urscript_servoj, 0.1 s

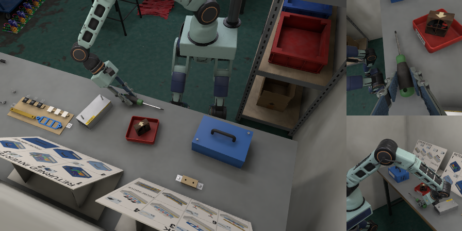R joints 62 46 12 89 18 70 39, 394 -287 31, 11 56 -82, 98 -17 1, 32. Torso joints 280. Base. Camera 976 63 875, -52 -14 -84, -18 98 -5
servoj([1.0740, 0.8096, 0.2122, 1.5474, 0.3205, 1.2282, 0.6724])
rq_move(196)
set_torso([0.280])
set_base([0.000, 0.000, 0.0000])

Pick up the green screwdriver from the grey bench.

servoj([1.0382, 0.6955, 0.1976, 1.6019, 0.3034, 1.2132, 0.7186])
rq_move(255)
set_base([0.000, 0.000, 0.0002])
